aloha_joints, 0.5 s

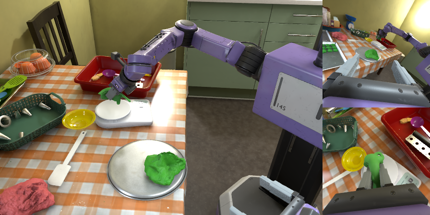R joints 129 74 54 102 22 116 56, 518 -529 117, 20 -61 -77, -95 -31 0, 22. L joints 129 37 28 84 64 -82 98, 565 115 190, -2 -99 -13, -98 0 18, 94. Torso joints 554. Camera 969 287 712, -53 -62 -58, -76 64 1
[2.257, 0.639, 0.491, 1.466, 1.114, -1.431, 1.716, 1.00, 2.254, 1.290, 0.950, 1.784, 0.388, 2.027, 0.984, 0.23, 0.554]

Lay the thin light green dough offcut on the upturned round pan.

[2.257, 0.639, 0.491, 1.466, 1.114, -1.431, 1.715, 1.00, 2.240, 1.317, 0.987, 1.897, 0.467, 1.848, 0.903, 0.20, 0.554]
